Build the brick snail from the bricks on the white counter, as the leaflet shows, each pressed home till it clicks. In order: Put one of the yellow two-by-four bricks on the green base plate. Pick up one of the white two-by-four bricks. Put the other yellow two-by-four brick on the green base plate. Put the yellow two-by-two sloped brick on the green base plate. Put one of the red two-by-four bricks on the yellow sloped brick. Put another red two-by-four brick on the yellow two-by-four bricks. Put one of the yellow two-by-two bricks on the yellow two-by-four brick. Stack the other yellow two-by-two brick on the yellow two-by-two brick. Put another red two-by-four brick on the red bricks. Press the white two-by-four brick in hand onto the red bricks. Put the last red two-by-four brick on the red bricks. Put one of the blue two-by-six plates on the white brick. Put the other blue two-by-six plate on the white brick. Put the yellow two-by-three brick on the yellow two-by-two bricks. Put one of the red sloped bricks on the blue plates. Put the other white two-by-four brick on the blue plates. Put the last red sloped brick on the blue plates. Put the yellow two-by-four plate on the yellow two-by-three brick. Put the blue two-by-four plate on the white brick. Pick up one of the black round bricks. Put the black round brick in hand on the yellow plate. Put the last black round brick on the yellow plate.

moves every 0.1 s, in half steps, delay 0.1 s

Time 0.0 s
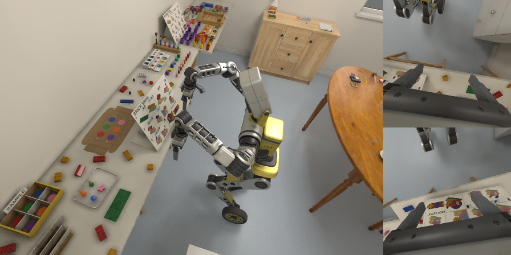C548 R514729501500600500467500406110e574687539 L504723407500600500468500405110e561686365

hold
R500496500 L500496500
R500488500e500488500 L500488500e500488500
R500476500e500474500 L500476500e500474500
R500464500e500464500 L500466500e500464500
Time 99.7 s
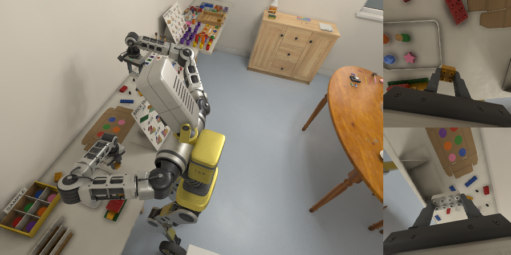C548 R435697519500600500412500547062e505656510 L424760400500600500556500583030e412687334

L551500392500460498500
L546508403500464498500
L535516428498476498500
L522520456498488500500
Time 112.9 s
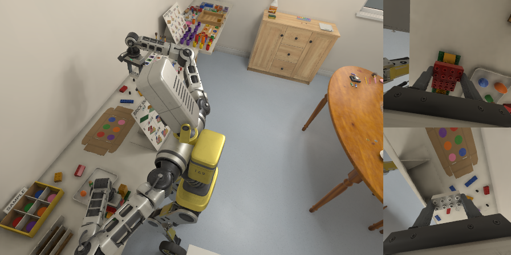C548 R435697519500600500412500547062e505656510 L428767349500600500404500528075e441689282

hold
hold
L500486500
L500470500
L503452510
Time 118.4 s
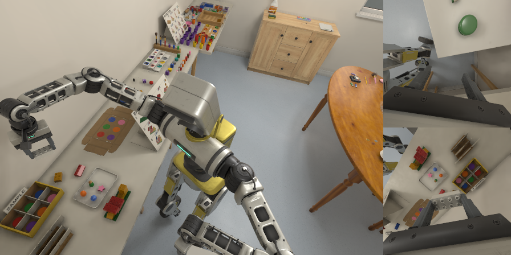C548 R375684363500600500423500436062e410642425 L518742304500600500438500422074e581672274

B497500559
B497500553
L498498501 B497500548
B497500542
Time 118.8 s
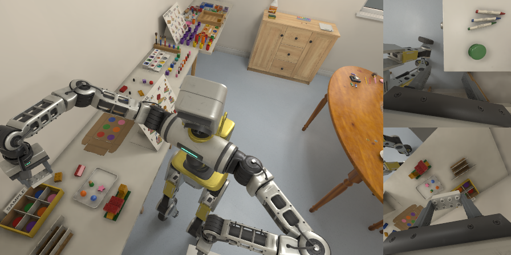C548 R384684338500600500436500423062e407642405 L535742305500600500453500412074e603672287

R501500502 B498499536
B498499529
B499500522
R498500502 B499501514
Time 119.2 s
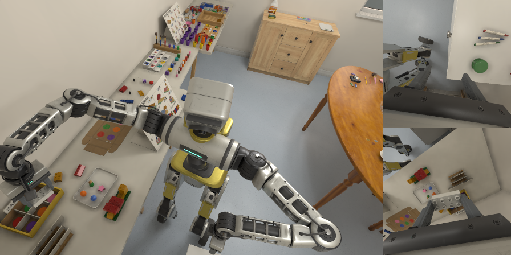C548 R391684323500600500445500416062e406642393 L544741308500600500463500407074e614671297

L500502498 B500500507
R498500502 B497500502
L498500500 B488500500
B475500500
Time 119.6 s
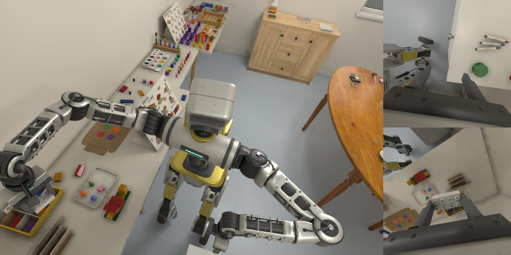C548 R393684320500600500448500415062e407642390 L547742308500600500466500406074e617672299

B462500500
B452500500
B444500500
B439500500
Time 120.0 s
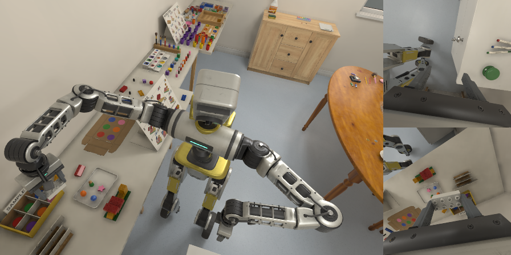C548 R399684334500600500448500415062e413642404 L553741322500600500466500406074e623672313

B437500499
B438500499
B441500500
R500500498 B447500500
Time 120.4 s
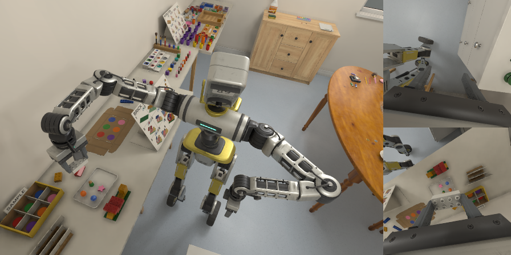C548 R411684359500600500447500415062e424642429 L564741347500600500465500406074e634672337

B456500500
B467500500
B479500500
B492500499
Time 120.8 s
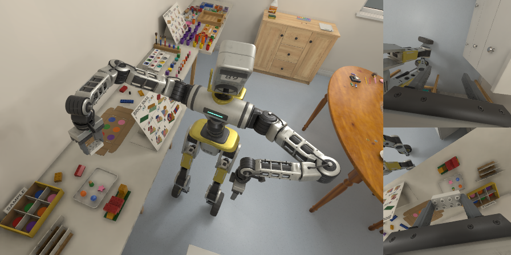C548 R419683377500600500447500415062e432642447 L572741365500600500466500406074e642672355

B502500492
B509500479
R498502500 B513500464
L498500500 B517499451
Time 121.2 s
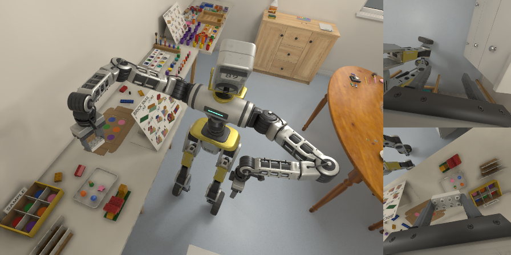C548 R417683381500600500445500416062e432642451 L570741365500600500463500407074e640672354

R497500503 B520499440
B523498433
L498500501 B525498429
B525498428
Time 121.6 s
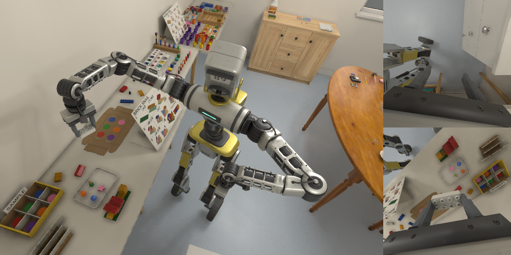C548 R403684399500600500431500427062e430642465 L551741356500600500448500415074e617672333

B524499431
B521499437
B518499446
B514499458
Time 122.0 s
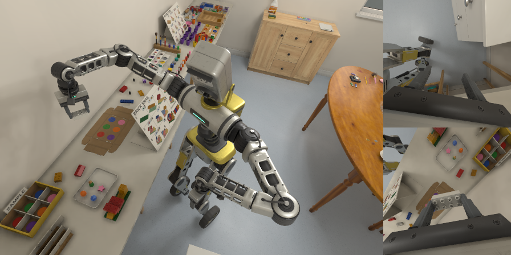C548 R389684422500600500418500443062e430642481 L525741350500600500431500428074e586672313

B510499473
R502500499 L502500499 B505500488
R502500496 L504500499
hold
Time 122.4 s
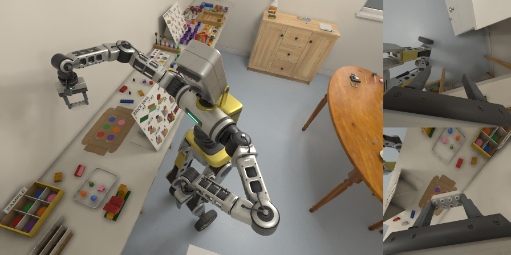C548 R385684434500600500413500451062e430642488 L514741349500600500425501434074e571672307

R502498499
hold
hold
hold
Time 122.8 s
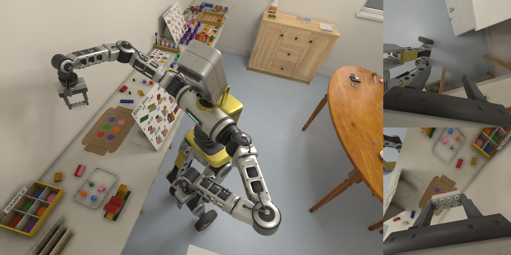C548 R385684433500600500413500451062e430642488 L515741349500600500425500434074e572672307

R509496485
R520492467500502500500
R534490440500506500500
R545490418500510500500
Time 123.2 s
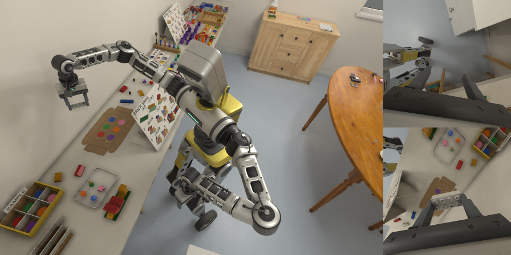C548 R387683430500600500413500451062e430641486 L514741349500600500425500434074e571672307

R555494403500516500500
R561500396500520500500e507476431
R561504393499522498500e509478424
R561508393499522498500e511484420
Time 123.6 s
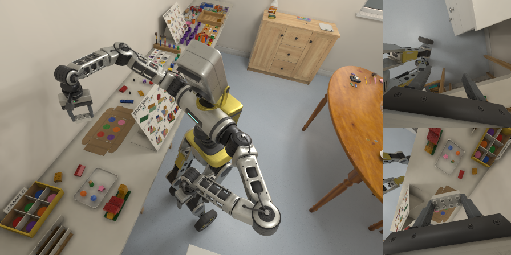C548 R399682410500600501408500461062e431637473 L514741349500600500425500434074e571672307

R561518393499522498500
R561528396498524501500
R557542401498524501500
R554556407499522498500
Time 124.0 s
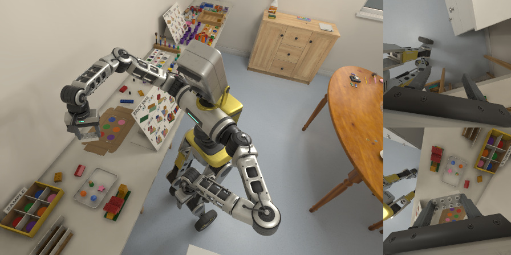C548 R412685386500600500403500478062e433635455 L514741349500600500425500434074e571672307

R549572413499522498500
R543584425498524501500
R536598439498524501500e512536442
R529608449499522498500e511542446
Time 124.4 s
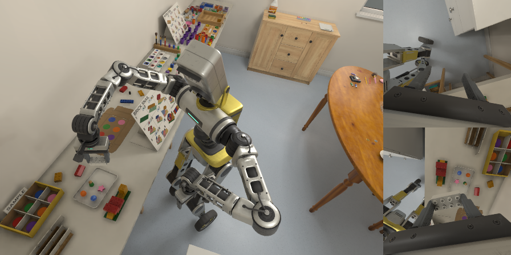C548 R423700368500600500400500495062e436641438 L514741349500600500425500434074e571672307

R520614461499522498500e504552453
R515618470498522501500
R512620480498522501500
R509620485498522501500
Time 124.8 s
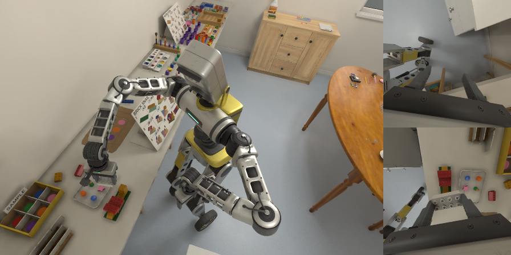C548 R428725358501600500401501512062e438652428 L514741349500600500425500434074e571672307

R507618489500520500500
R502610493500514500500
R502586496498508501500e501562489
R500562500498504501500
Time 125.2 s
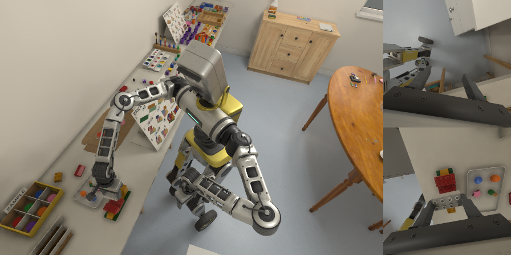C548 R429751356501600500403501526062e439667422 L514741349500600500425500434074e571672307

R498538501
R500520500
hold
hold
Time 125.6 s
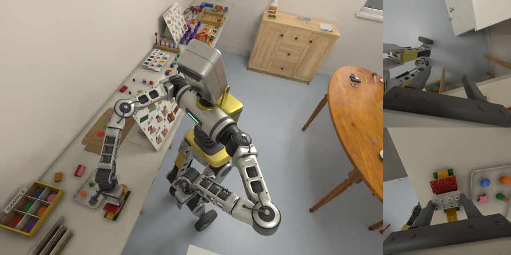C548 R430760356500600499404500528062e439674421 L514741349500600500425500434074e571671307

hold
hold
R500500500
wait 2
R500512500500502500500
R500524500
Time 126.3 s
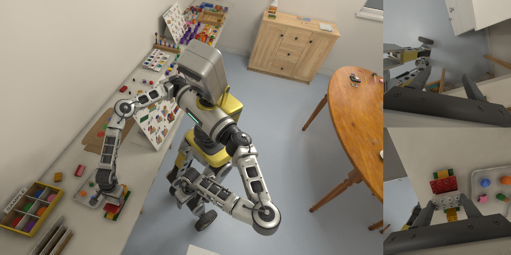C548 R430760356500600499404500528062e439674421 L514741349500600500425500434074e571671307

R500524500
R500518497
R500514497
R500510500
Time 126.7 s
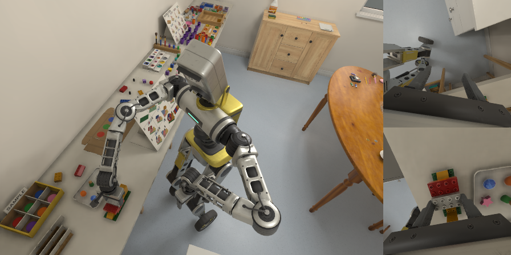C548 R430765356500600499404501529062e440678420 L514741349500600500425500434074e571671307

R500508500
R501508502
R501520504502500499500
R502532506
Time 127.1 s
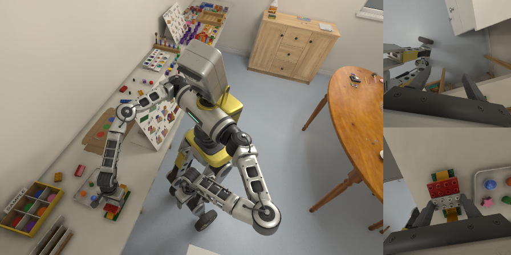C548 R430766356500600499404500529062e440679420 L515741349500600500425500434074e571671307

R502536509
R502532509
R501518504
R501506502
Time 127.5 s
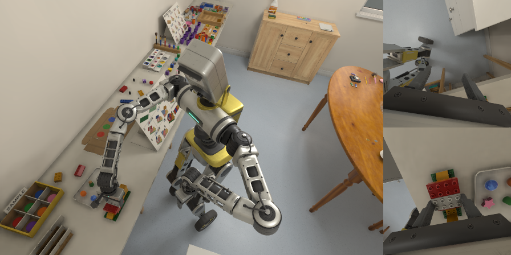C548 R430767356500600499404500529062e441680419 L515741349500600500425500434074e571671307

R500502500
hold
R500502500500502500500
hold
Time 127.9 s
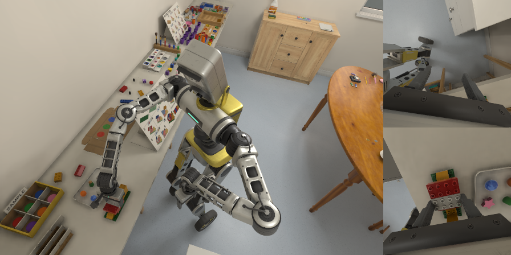C548 R430767355500600499404501529062e441680419 L515741349500600500425500434074e571671307

hold
R500502500500500500512
hold
hold
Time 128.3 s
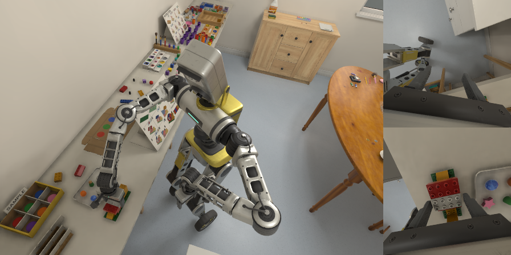C548 R430767356500600499404501529074e441680419 L514741349500600500425500434074e571671307

R498498501
R498496501
R500484503
R501472507501502494500
